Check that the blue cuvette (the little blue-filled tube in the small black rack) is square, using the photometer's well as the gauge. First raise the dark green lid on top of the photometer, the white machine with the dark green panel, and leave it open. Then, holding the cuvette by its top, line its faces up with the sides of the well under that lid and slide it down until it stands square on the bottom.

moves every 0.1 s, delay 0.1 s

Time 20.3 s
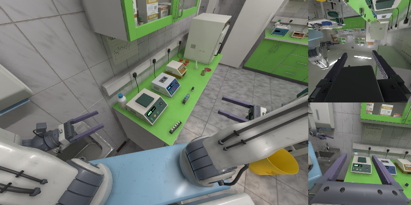C550 R574588318416507554554499584080e591520276 L440601309581507558442508581080e398524268

hold
R497503504499500499500
R493508510498499498500
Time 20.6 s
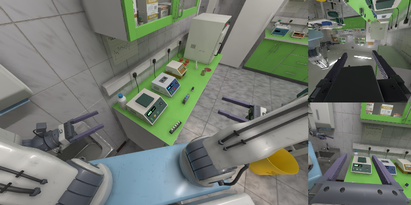C550 R574588318416507554554499584080e591520276 L440601309581507558442508581080e398524268

R485517520495498495500
R477527530493497492500
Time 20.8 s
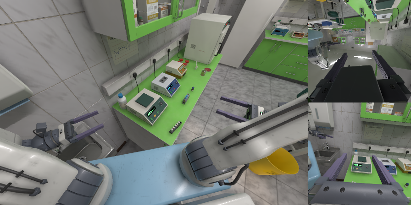C550 R573590320416509553554500584080e591520277 L440601309581507558442508581080e398524268

R470535537491497489500
R466538539490497488460
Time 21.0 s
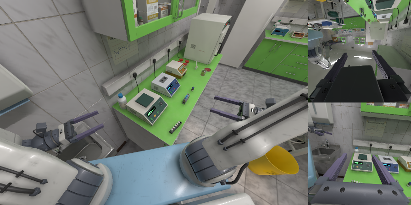C550 R568595326416516551552501585080e589520280 L440601309581507558442508581080e398524268

R464540539489497487460
R464540538489497487460
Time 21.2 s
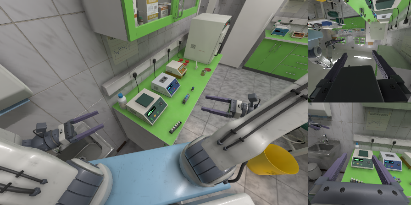C550 R562601333416525548550502586065e587520286 L440601309581507558442508581080e398524268

R464540538489498487460
R464540537489498487460
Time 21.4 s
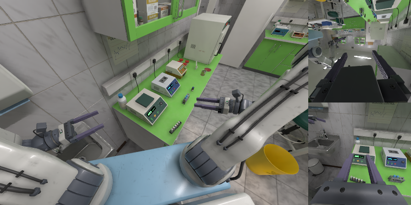C550 R556608340417534544548504587025e584520292 L440601309581507558442508581080e398524268

R463539537489499487500
R462539537490499486500
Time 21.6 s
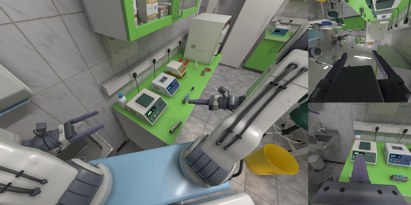C550 R549615346419543540548507588000e580521298 L440601309581507558442508581080e398524268

R461538537490500486500
R461538536491500486500
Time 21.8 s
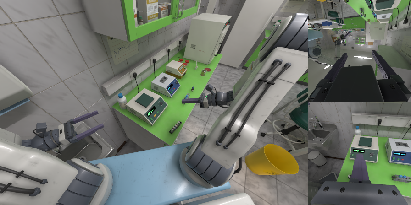C550 R543622353423552537547508588000e575521305 L440601309581507558442508581080e398524268

R461537535491500485500
R460537535492501485500
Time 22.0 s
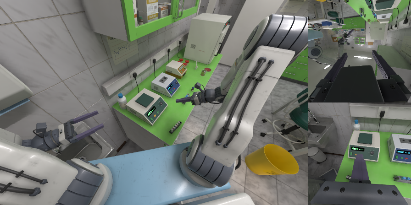C550 R536629359428560533548509587000e569523311 L440601309581507558442508581080e398524268

R459537534492501484500
R458538532492502484500
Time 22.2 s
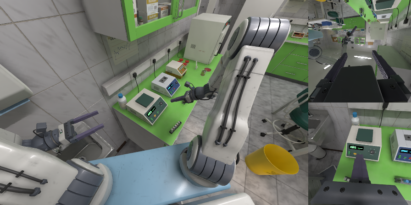C550 R529635365434568530549509587000e562524316 L440601309581507558442508581080e398524268

R458538530493502484500
R458538528494503485500
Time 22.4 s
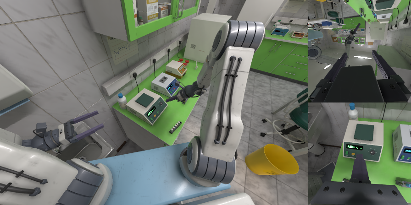C550 R521642371441576527550509586000e555527321 L440601309581507558442508581080e398524268

R458538527496503485500
R457538526497504485500
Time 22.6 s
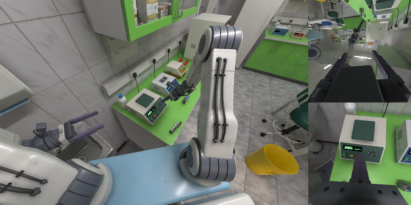C550 R514649376448582524552508585000e547530326 L440601309581507558442508581080e398524268

R462532522499504487500
R470524516500503490500
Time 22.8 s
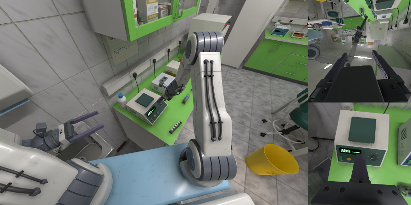C550 R506656380457587524554504584000e538535330 L440601309581507558442508581080e398524268

R482514510501502494500
R491506505
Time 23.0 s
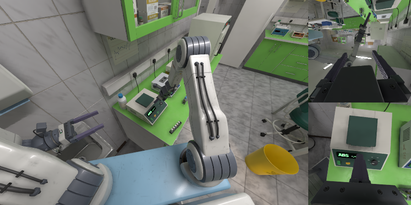C550 R501660383462589524556501583000e532538332 L440601309581507558442508581080e398524268

R497502502
hold
